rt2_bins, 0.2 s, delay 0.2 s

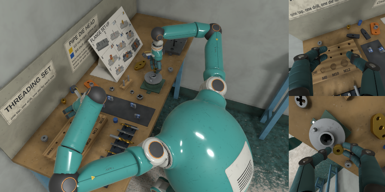R 455 -235 95, 0 1 -100, 88 -47 0, 27, tips 0 -22 145, 12 23 147, -12 22 147. L 470 299 201, 65 11 -75, 1 -99 -14, 48, tips 0 33 145, 12 -32 146, -12 -32 147. Base. Camera -174 567 980, 45 -50 -74, -74 -67 0

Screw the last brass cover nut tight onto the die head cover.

0 128 127 128 128 128 217 195 128 128 128 128 128 128 128 128 128 128 128 128 128 128 128 158 128 128 128 128 128 128 128 128 128 128 128 128
